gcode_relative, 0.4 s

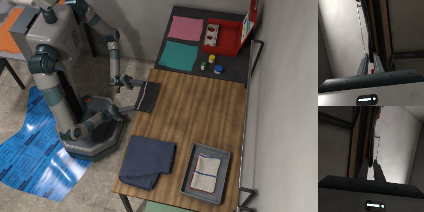R 498 -114 796, 90 20 39, -40 0 92, 19. L 500 97 795, 90 -21 38, 39 0 -92, 19. Base. Camera 923 -1089 2436, -14 53 -84, 97 22 -2

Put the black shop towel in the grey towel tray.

T1 G91 G1 X0.2 Y0.1 Z0.4 A0.0 B0.0 C0.0 S15.2
T2 G91 G1 X0.3 Y-0.5 Z0.4 A0.0 B0.0 C0.0 S14.5
